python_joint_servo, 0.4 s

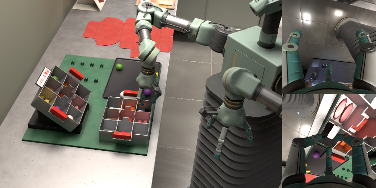R joints 102 64 -109 130 -121 96 -104, 369 -298 107, 0 0 -100, 77 -63 0, 42, tips 0 -30 147, 25 15 146, -25 15 146. L joints 116 48 -90 112 -111 126 -69, 419 234 310, 0 0 -100, 0 -100 0, 142, tips 0 82 147, 71 -41 147, -71 -41 147. Torso joints 402. Base. Camera 1261 944 1259, -46 -66 -59, -84 54 4
right.servo_j([1.775, 1.125, -1.907, 2.273, -2.110, 1.670, -1.824])
right.gripper.move(0.042)
right.move_thumb(0.000, -0.030, 0.147)
right.move_index(0.025, 0.015, 0.146)
right.move_middle(-0.025, 0.015, 0.146)
left.servo_j([2.026, 0.844, -1.571, 1.954, -1.941, 2.206, -1.200])
left.gripper.move(0.142)
left.move_thumb(0.000, 0.082, 0.147)
left.move_index(0.071, -0.041, 0.147)
left.move_middle(-0.071, -0.041, 0.147)
torso.move(0.402)
base.move(0.000, 0.000, 0.000)

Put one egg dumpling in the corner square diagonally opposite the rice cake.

right.servo_j([1.828, 1.184, -1.905, 2.282, -2.088, 1.720, -1.900])
right.move_middle(-0.024, 0.014, 0.146)
left.servo_j([2.026, 0.844, -1.572, 1.952, -1.941, 2.206, -1.201])
